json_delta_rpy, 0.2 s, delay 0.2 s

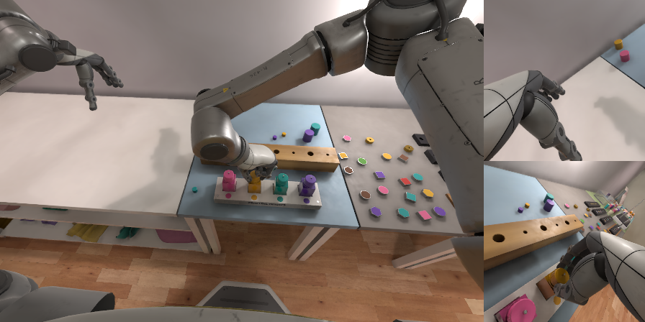R 450 -8 91, 0 0 -100, 44 -90 0, 21, tips 15 31 134, 26 70 136, 6 67 134, -11 46 60. L 608 441 234, 0 0 -100, -100 0 0, 104, tips 9 10 133, 25 -112 135, 6 -113 135, -11 -113 131. Base. Camera 132 9 538, 64 5 -77, 7 -100 0

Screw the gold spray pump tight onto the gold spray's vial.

{"right": {"position": {"x": -0.5, "y": 0.4, "z": -0.2}, "rotation": {"roll": 0.3, "pitch": 0.1, "yaw": -25.4}, "grip": 0.05}}
